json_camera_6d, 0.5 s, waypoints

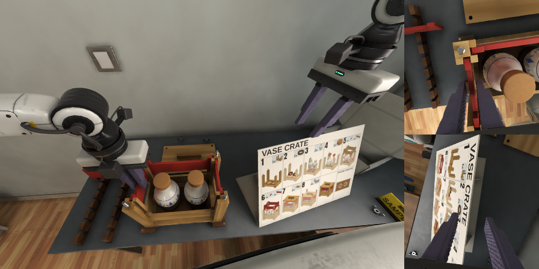R 303 -24 388, 0 70 72, -25 -69 67, 45. L -188 145 401, 0 69 72, 100 -5 5, 18. Base. Head -12 46. Camera 580, 0 -69 -72
{"right": {"position": [0.303, -0.024, 0.388], "rotation": [-0.968, 0.182, -0.174, -0.252, -0.694, 0.675], "gripper": 0.045}, "left": {"position": [-0.188, 0.145, 0.401], "rotation": [-0.077, -0.717, 0.693, 0.997, -0.054, 0.054], "gripper": 0.018}, "base": [0.000, 0.000, 0.000], "head": [-0.211, 0.803]}

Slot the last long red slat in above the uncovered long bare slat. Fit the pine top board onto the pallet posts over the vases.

{"right": {"position": [0.187, -0.031, 0.428], "rotation": [-0.977, 0.152, -0.149, -0.213, -0.702, 0.680], "gripper": 0.045}, "left": {"position": [-0.188, 0.119, 0.374], "rotation": [-0.081, -0.718, 0.692, 0.997, -0.058, 0.056], "gripper": 0.018}, "base": [0.000, 0.000, 0.000], "head": [-0.211, 0.803]}
